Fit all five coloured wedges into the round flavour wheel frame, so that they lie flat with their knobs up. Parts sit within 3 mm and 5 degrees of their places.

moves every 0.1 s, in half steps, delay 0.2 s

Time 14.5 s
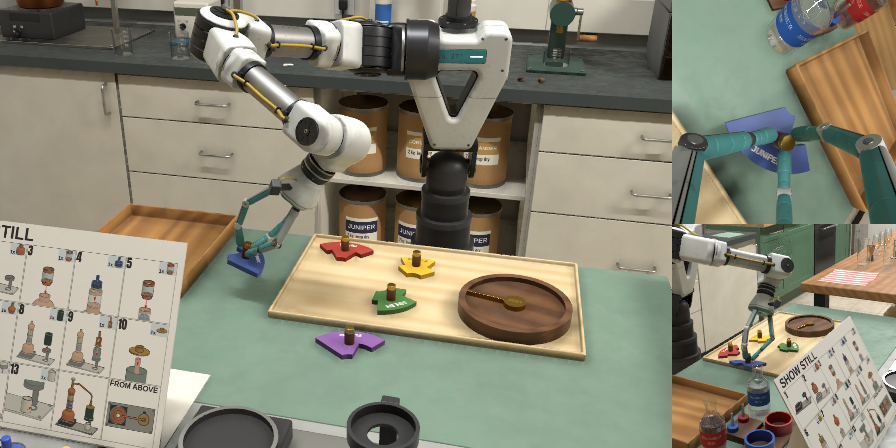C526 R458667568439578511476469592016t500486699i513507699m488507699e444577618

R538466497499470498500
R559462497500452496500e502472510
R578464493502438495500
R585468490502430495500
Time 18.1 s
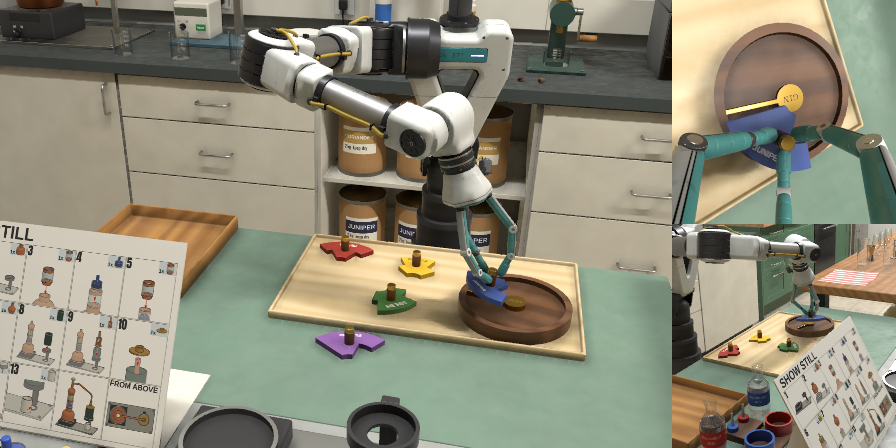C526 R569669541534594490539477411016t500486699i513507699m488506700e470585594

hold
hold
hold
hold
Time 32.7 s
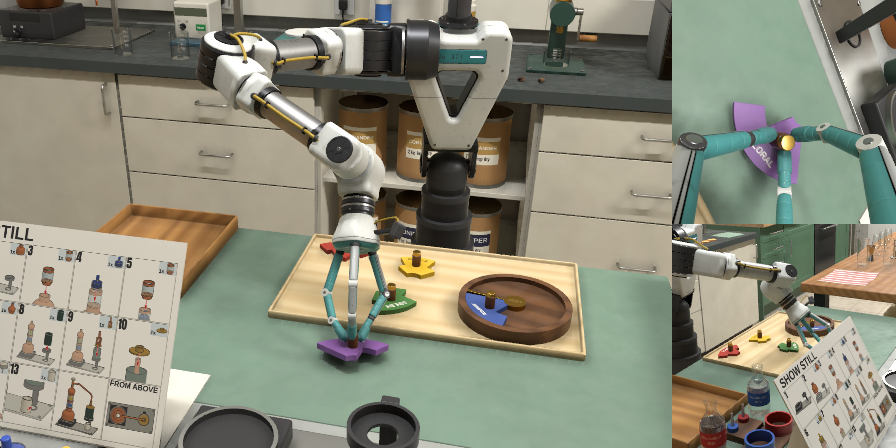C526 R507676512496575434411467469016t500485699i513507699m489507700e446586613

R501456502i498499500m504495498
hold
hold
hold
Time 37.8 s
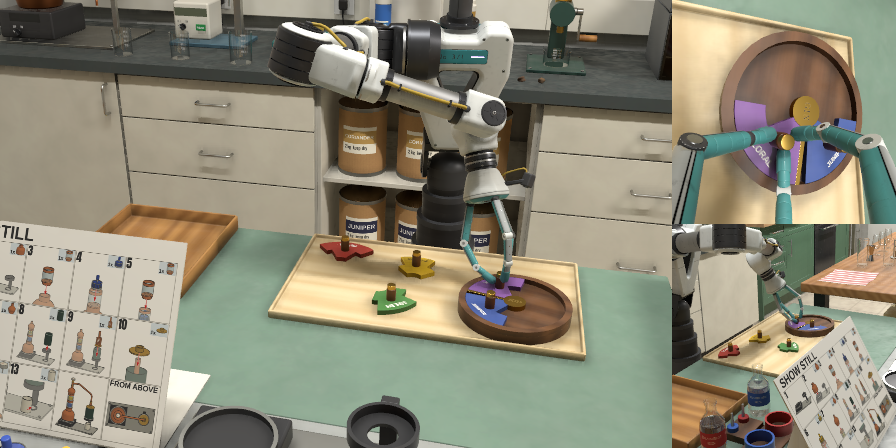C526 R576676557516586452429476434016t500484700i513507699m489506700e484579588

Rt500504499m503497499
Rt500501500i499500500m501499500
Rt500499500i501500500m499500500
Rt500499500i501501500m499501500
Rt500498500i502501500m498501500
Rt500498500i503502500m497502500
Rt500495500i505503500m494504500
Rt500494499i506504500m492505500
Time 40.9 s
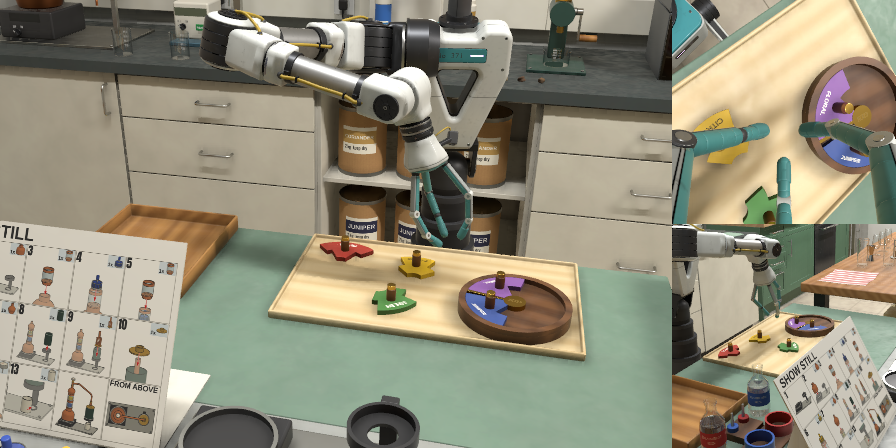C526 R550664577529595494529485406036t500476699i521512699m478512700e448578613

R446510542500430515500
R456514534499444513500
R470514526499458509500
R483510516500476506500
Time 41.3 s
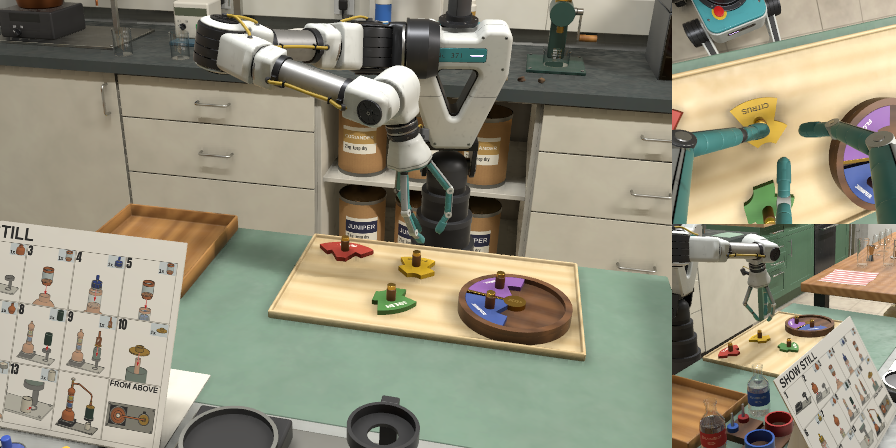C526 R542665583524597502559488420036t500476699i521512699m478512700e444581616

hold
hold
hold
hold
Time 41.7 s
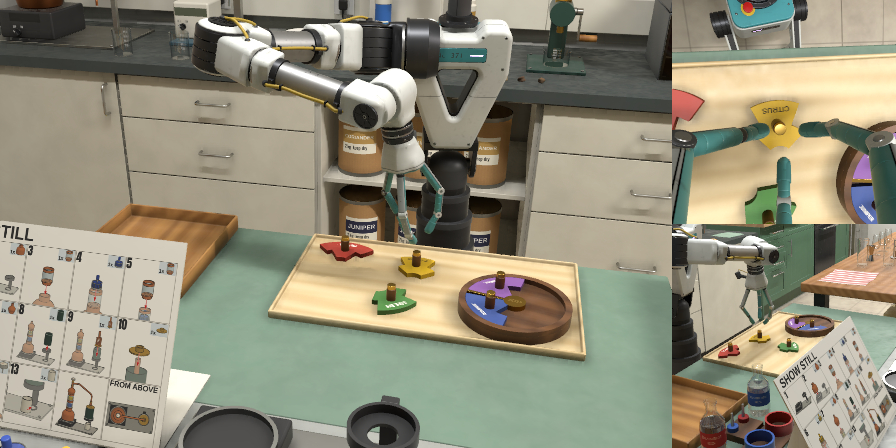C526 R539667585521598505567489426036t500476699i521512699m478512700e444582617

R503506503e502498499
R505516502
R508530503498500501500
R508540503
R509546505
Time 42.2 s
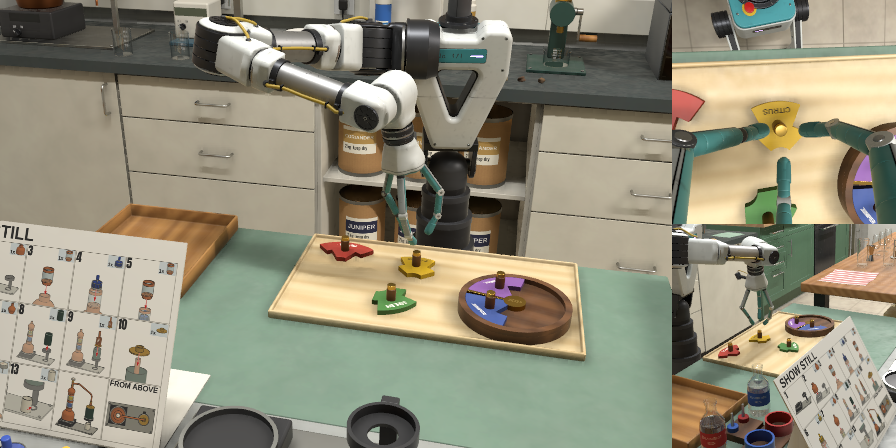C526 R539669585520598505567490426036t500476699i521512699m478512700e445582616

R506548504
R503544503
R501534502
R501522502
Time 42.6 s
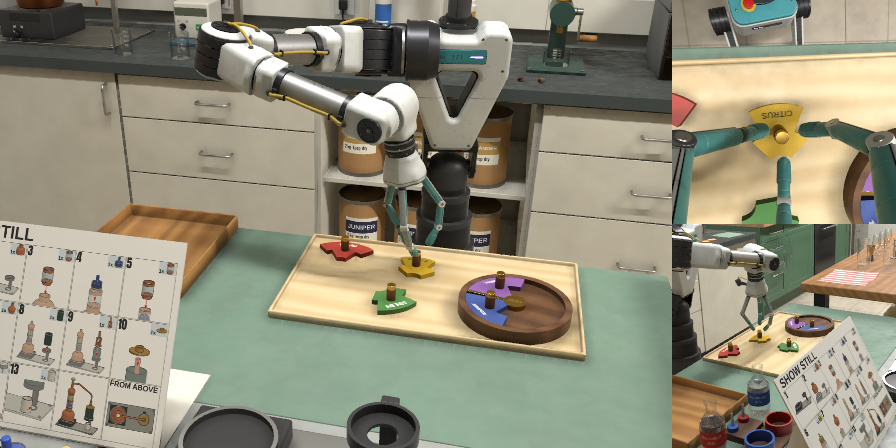C526 R540676585520598504567489426036t500476699i521512699m478512700e445585614

hold
R503502501
hold
hold
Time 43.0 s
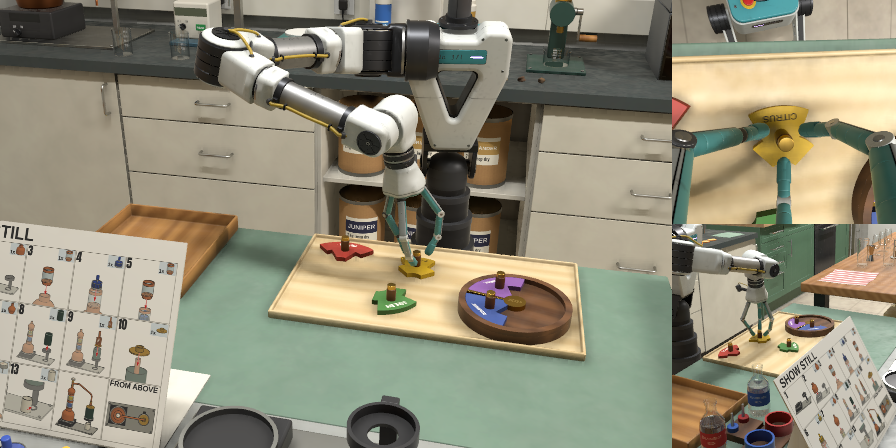C526 R540680585520598504567489426036t500476699i521512699m478512700e446587614

Rt500504500i496498500m505497499
hold
Rt500504500i496498500m505497500
Rt500504500i496498500m504498500
Rt500504500i496498500m504498500
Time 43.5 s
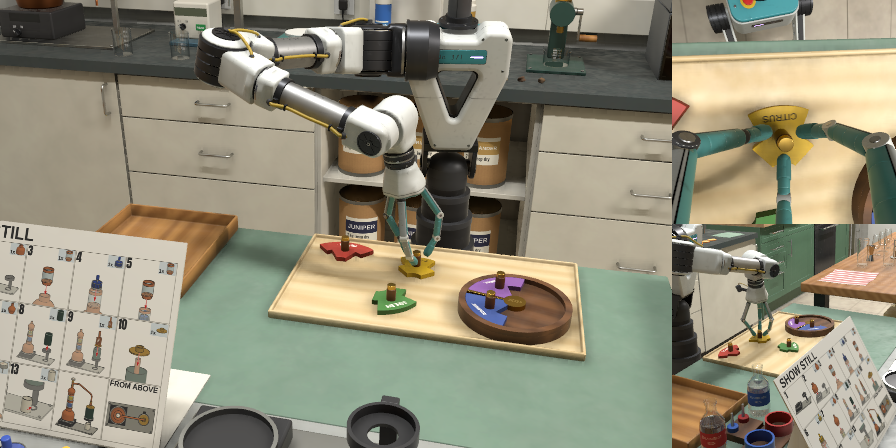C526 R540680585520598504567489427026t500481699i517510699m484509699e446587614

Rt500504500i496498500m504498500
Rt500504500i496498500m504498500
Rt500504500i496498500m504498500
Rt500504500i500499500m500501500
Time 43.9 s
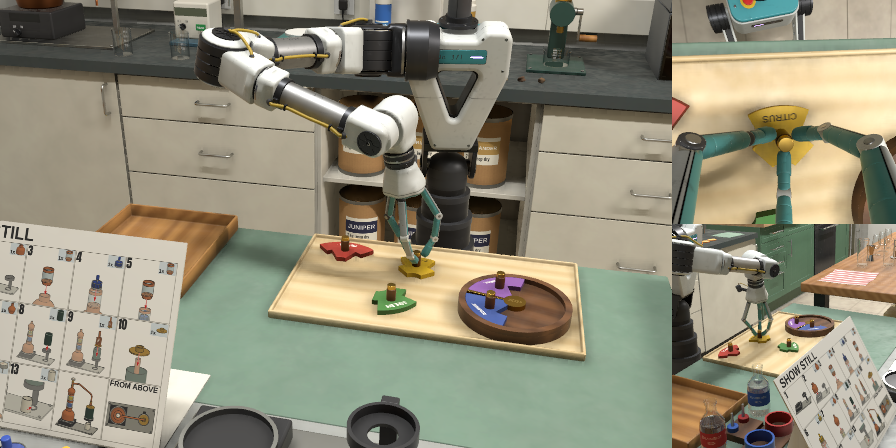C526 R540680585520598504567489427015t500486700i512507700m488507700e446587614

Rt500502499i496497498m504498498
R503494501t500502499m505497498
R503488501t500503499i494497498m506496498
R503472501i495498499
R502456504m505497499e496480510
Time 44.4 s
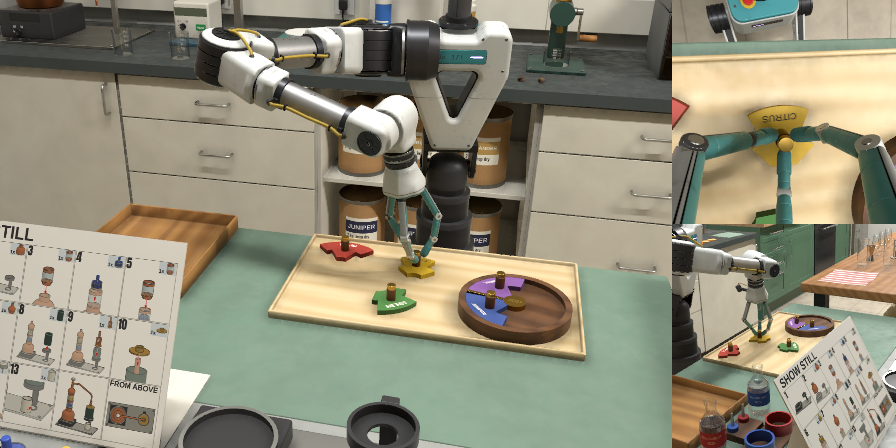C526 R540679585520598504567489427014t500486699i512507699m488507699e446586614

R502444504e493474514
R502436504
R503436501
R503442501
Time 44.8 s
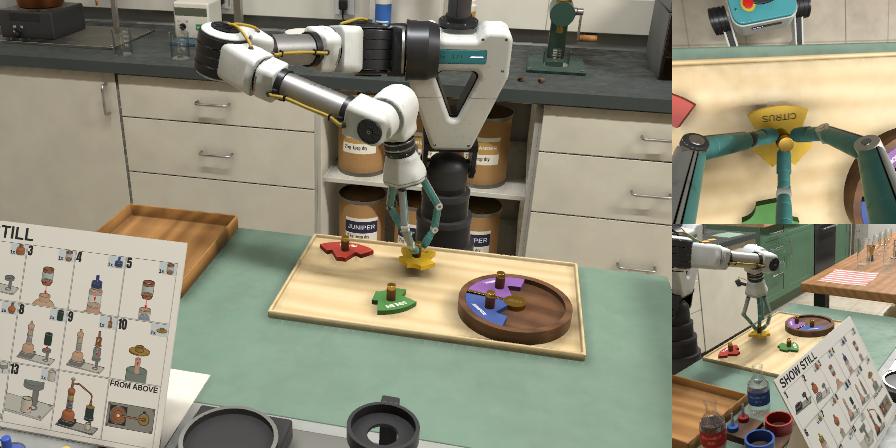C526 R540672586520598504567489427014t500487699i512507700m488507700e445583615

R503456501
hold
hold
hold
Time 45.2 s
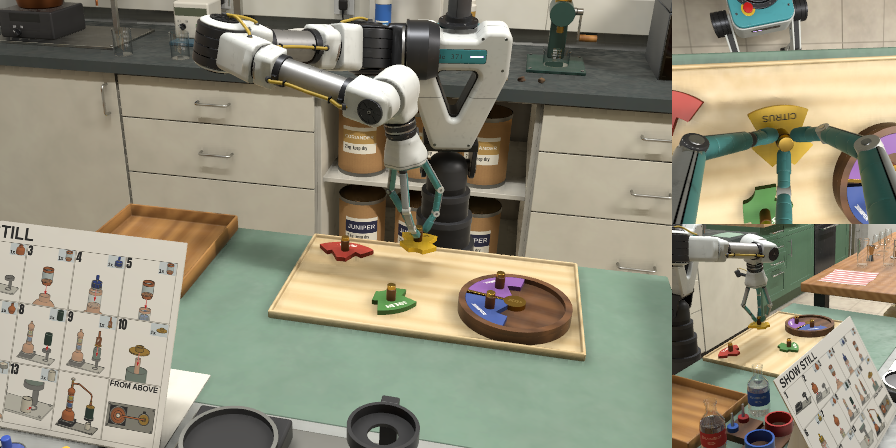C526 R540665586520598504567489427014t500487699i512507700m488507700e445580616

hold
hold
R506488498500506500500
R510480492500516500500
R520474481502534499500
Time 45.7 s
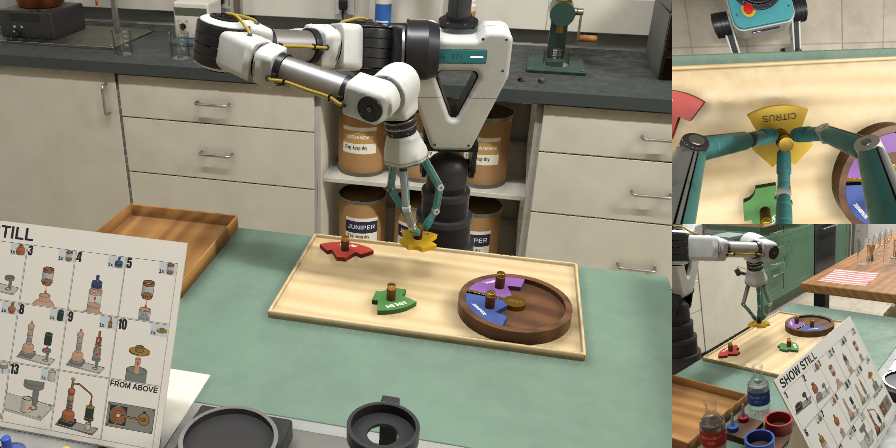C526 R540664585520598504566489426014t500487699i512507700m488507700e445580616

R529472471502552499500e515476489
R536476463502566499500e523472482
R539478458502574499500e529472477
R540484457504576498500e530478474
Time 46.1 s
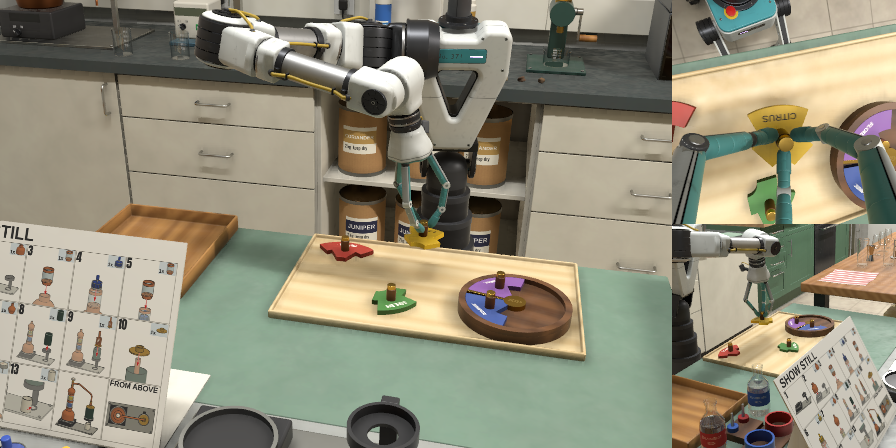C526 R544660581521598500548490413014t500487699i512507700m488507700e447576614

R542484454503578497500e534474473
R542488456500578496500e535476474
R543488454500580496500e541470474
R544492455500580496500
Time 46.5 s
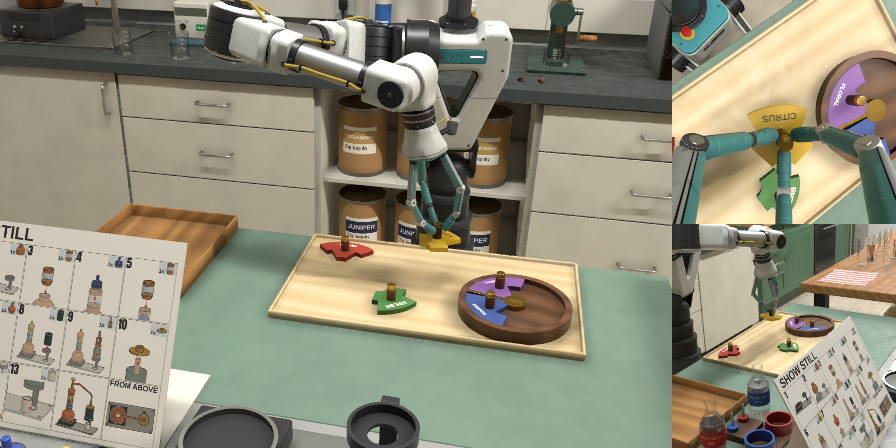C526 R550658573521598493508491401014t500487699i512507700m488507700e453572610

R544492455500580496500
R544492455498580496500
R544494455498580496500
R544494455498580496500
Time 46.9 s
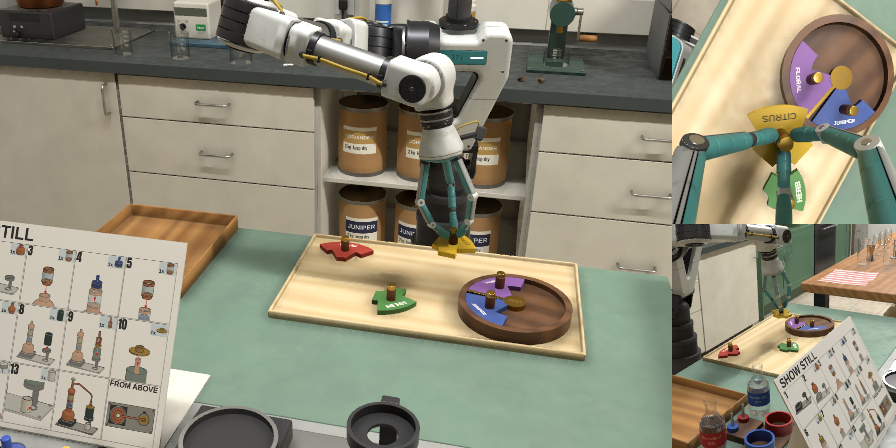C526 R557657564517597484460492408014t500487699i512507700m488507700e461567604

R545496453498580494500e567472468
R545496453498580494500e572468470
R546496455498580494500
R546498455497580497500
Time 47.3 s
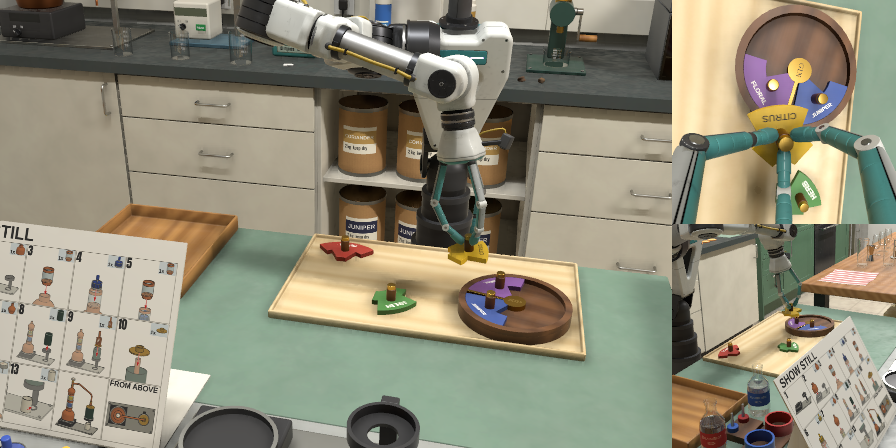C526 R563657556511597477425493434014t500487699i512507700m488507700e472562599

R545500453497580497500
R545500453497580497500
R546500455495580498500
R548500454495580498500e598490474
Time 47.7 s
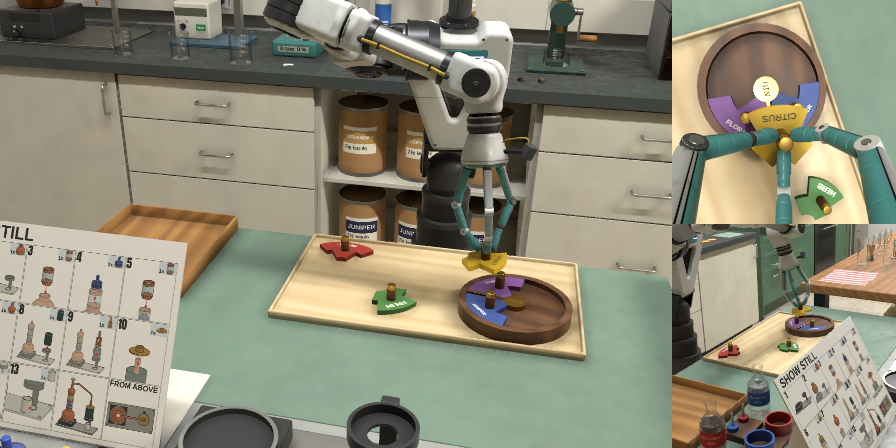C526 R569657548502596474404494471014t500487699i512507700m488507700e486558594

R547502452495580498500e601492477
R547504452495580498500
R545506453495580498500
R547510452493578499500m506498498
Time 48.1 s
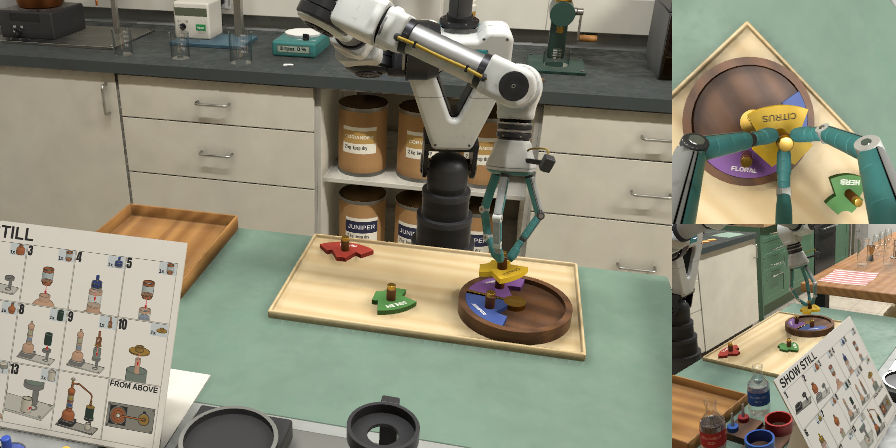C526 R575657541492596473401495509014t500487699i512507700m488507700e502557590

R543516454494576500500
R536536463496560500500
R526556474496544500500
R513562486
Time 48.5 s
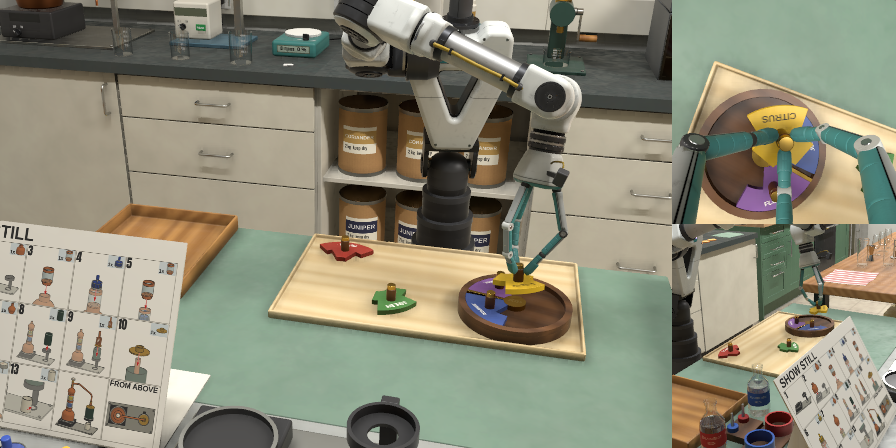C526 R581660534482595476412496548014t500487699i512507700m489507700e517560587

R507552495
R504532500
hold
hold
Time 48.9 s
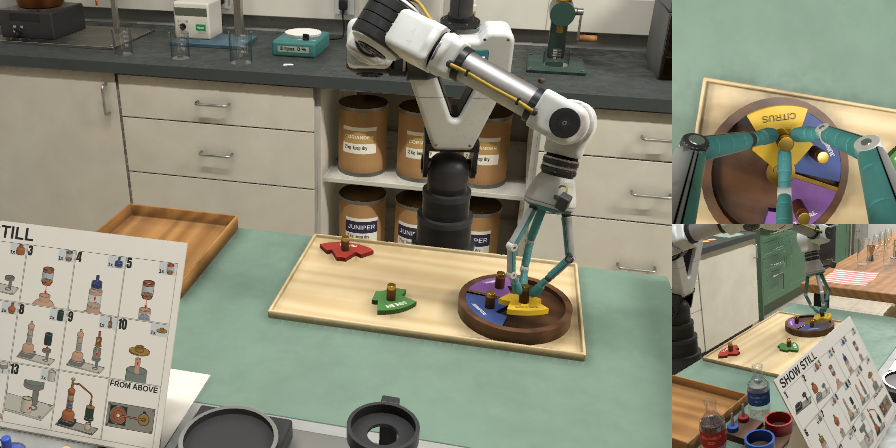C526 R582669532480595477418496557014t500487699i512507700m489507700e522566585

R503500501500500500500
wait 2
R501506502500502500500
R499514503498504501500
R499516503
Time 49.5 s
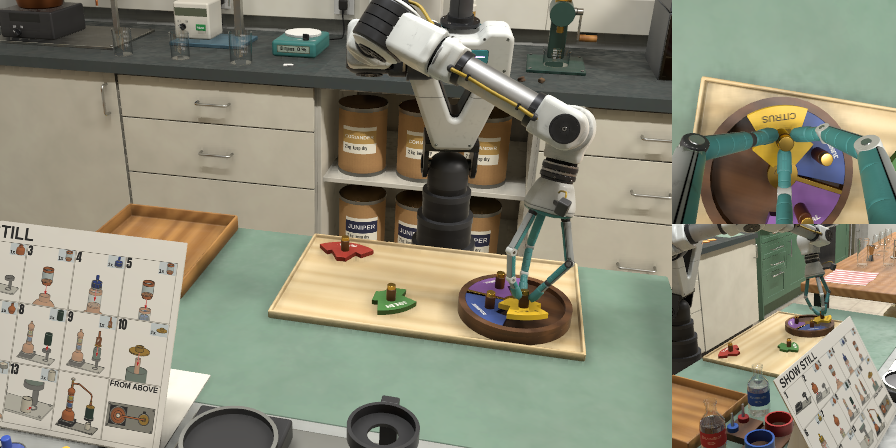C526 R582670532480595477418496557014t500487699i512507700m489507700e522567584

R501514502
R502508504502502499500
R502506506504500500500i494498498m505497498
R501506502511500500500
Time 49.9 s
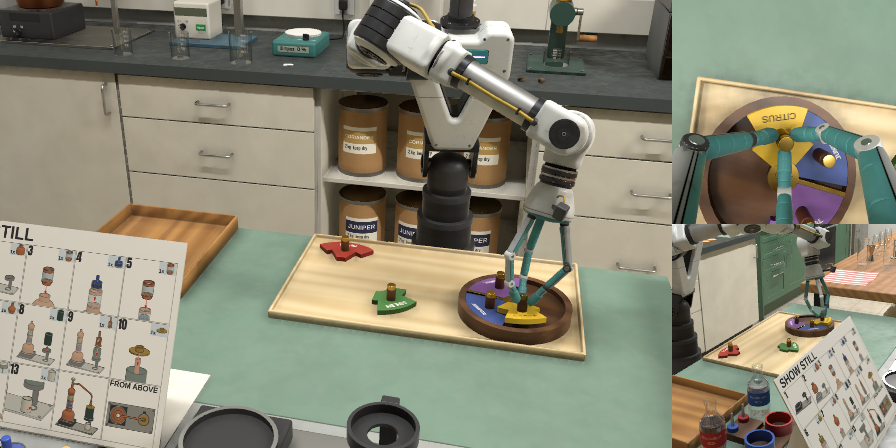C526 R582673532479595477419496558014t500487699i512507700m489507700e523568584

R502510495517500499500
R502512490522500500500
R502512488524502501500
R500508494517506499500
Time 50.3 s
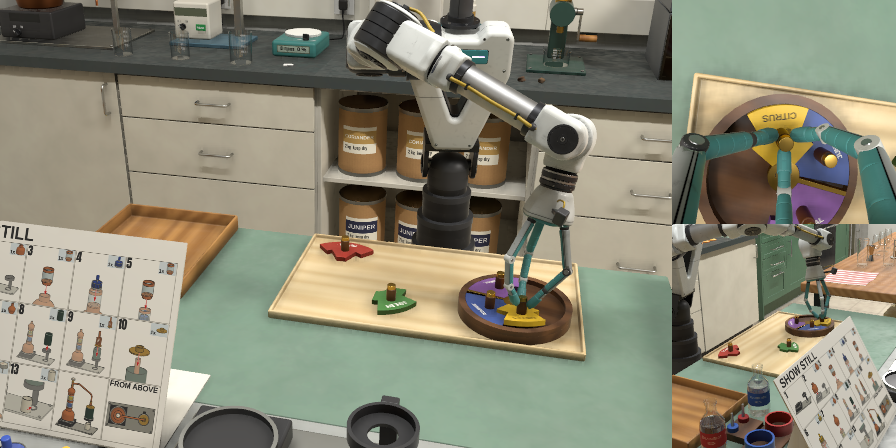C526 R582674532479596483419493558014t500487699i512507700m488507700e523572583

R498504496511510500500
hold
R498500501
hold
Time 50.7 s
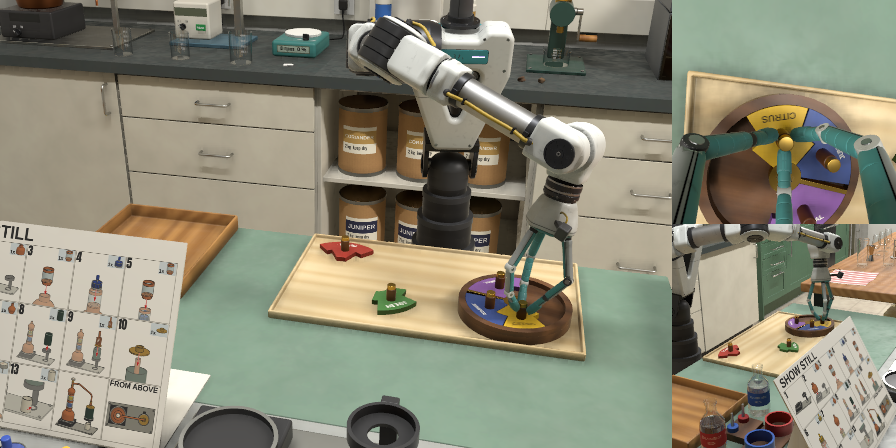C526 R581676531479598492421488560014t500487699i512507699m489507699e525576582

hold
Rt500502499i497499499m502498499
Rt500501500i500500501m501500500
Rt500499500i501501500m499501500
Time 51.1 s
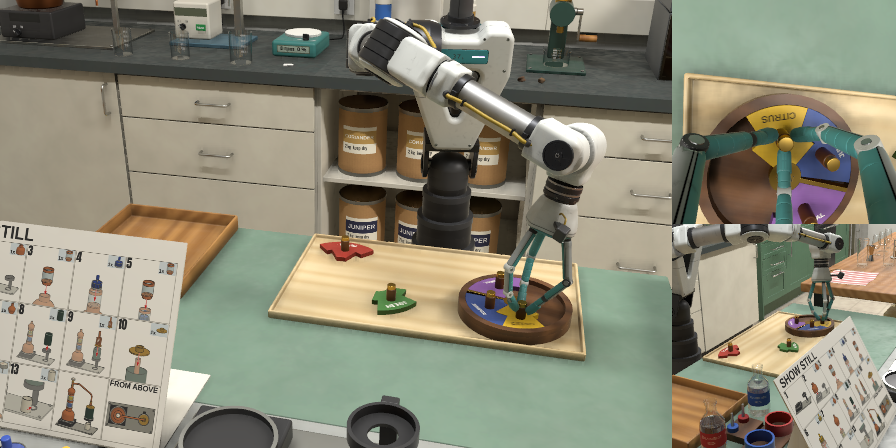C526 R581676531479598493422488561015t500486699i512507700m488507699e525576582

Rt500498500i501501500m499501500
R501500502t500498500i502501499m498501500
Rt500497500i503501500m498501500
Rt500492500i507504500m493504500
Rm493504500
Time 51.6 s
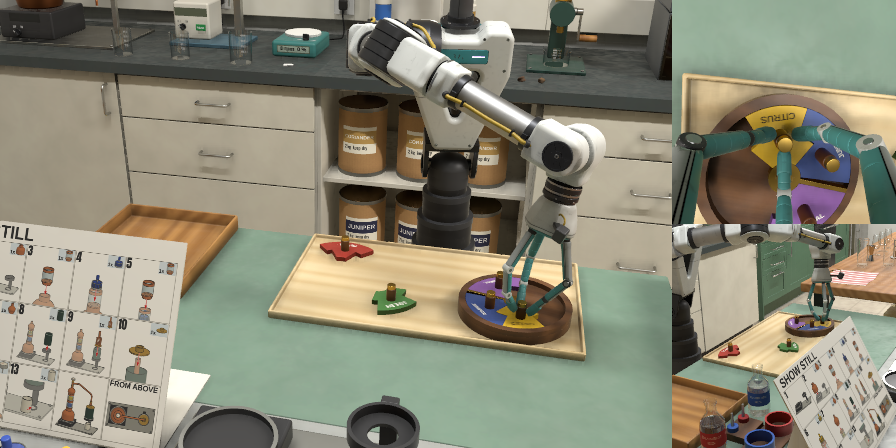C526 R581676531479598493422488561022t500482700i515509699m486509700e524576582

Rt500495500i505503500
Ri502501500
hold
hold
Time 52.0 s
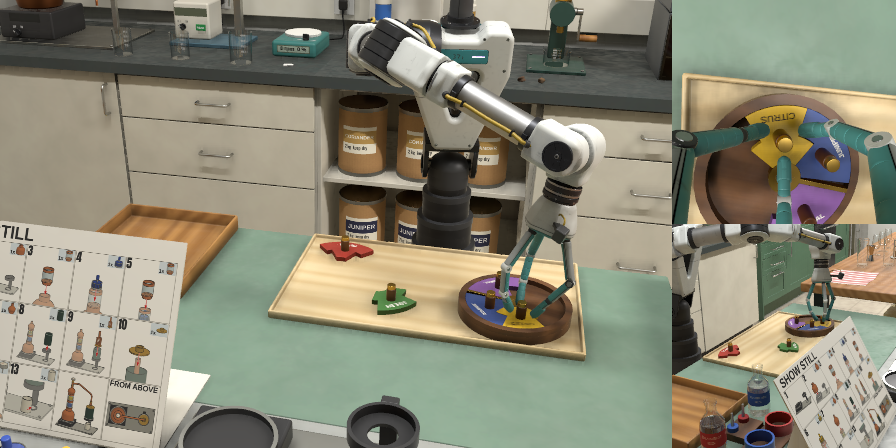C526 R581676531479598493422488561036t500476700i521512700m479512700e524576582

R501486502
R501470502
R493446505499500503500
R481432512498498505500e489452511
R451436527495496513500e472438516
R421452540491492519500
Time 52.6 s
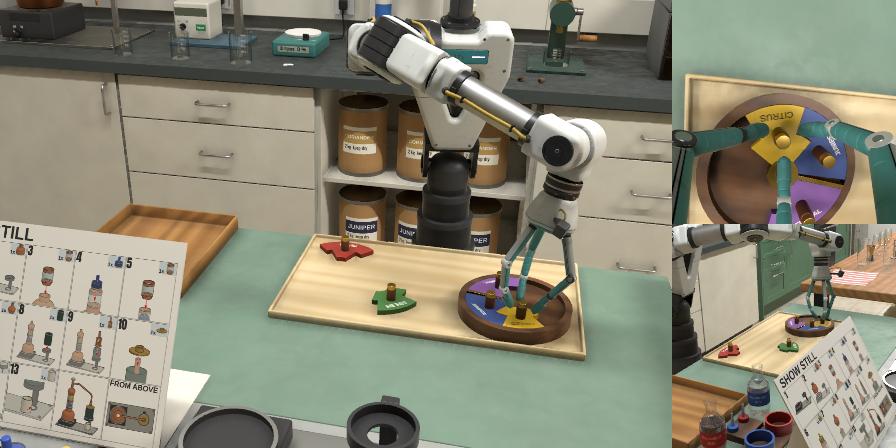C526 R580671531479597493422487561036t500476700i521512700m479512700e523572583

R396470552489490524500
R385482557487488527500
R381490559486488530500
R380496559486488530500
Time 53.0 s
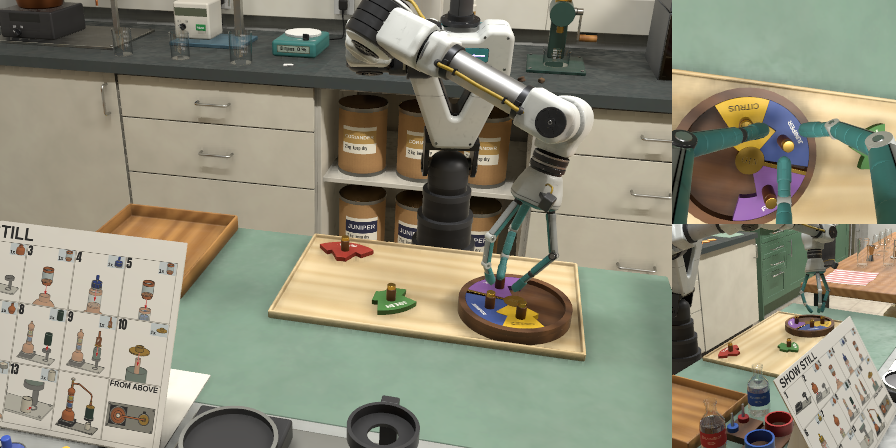C526 R565664538468594486420482558036t500476700i521512700m479512700e515561586

R380502559486488528500
R380508559486488528500e448470522
R382514560485488526500e444486517
R389520556485490526500e453496511
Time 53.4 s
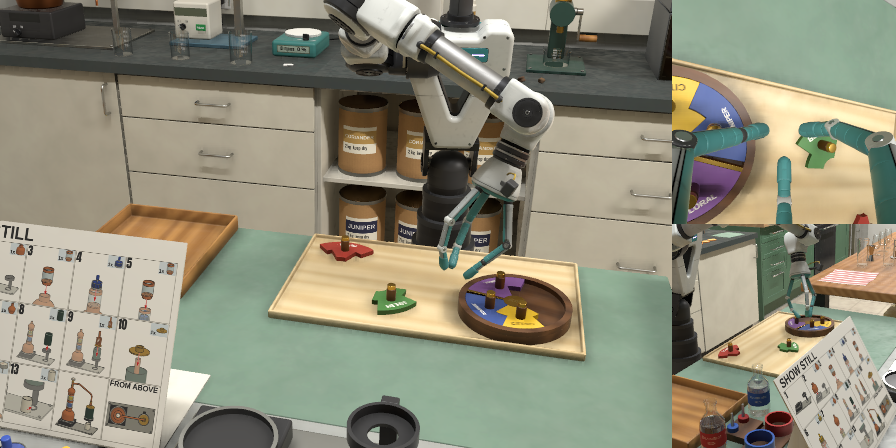C526 R548663545457588477420475555036t500476700i521512700m479512700e506553590

R415524545486492519500e458512503
R442524531491494515500e465528493
R471518519e472532490
Re486522493
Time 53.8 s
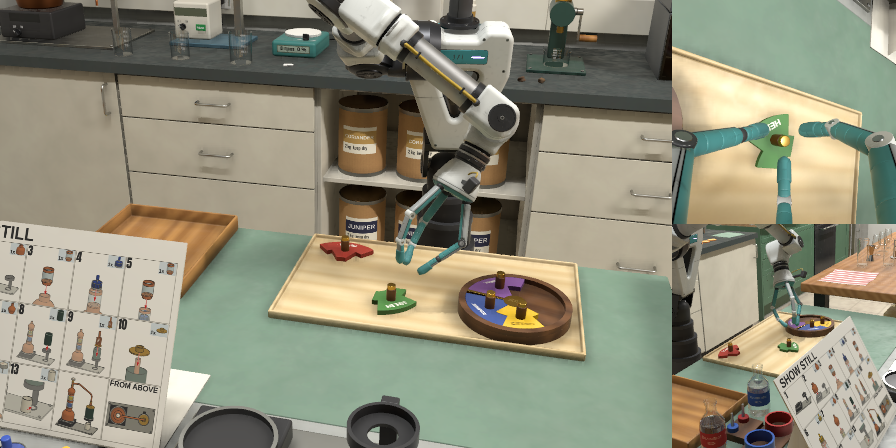C526 R530667553449579467420470552036t500476700i521512700m479512700e499554592

hold
hold
hold
hold
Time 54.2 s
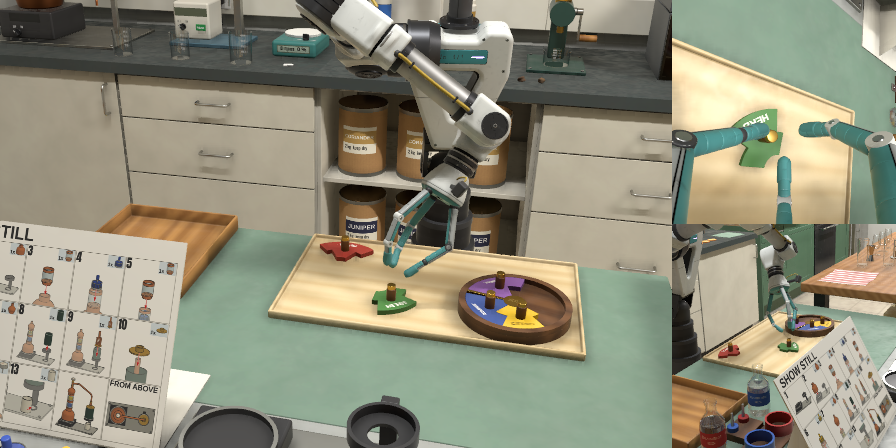C526 R528668554447578466420469552036t500476700i521512700m479512700e497556591

R500506500
R497516497
R491528495
R491538493
R493544494e489546483
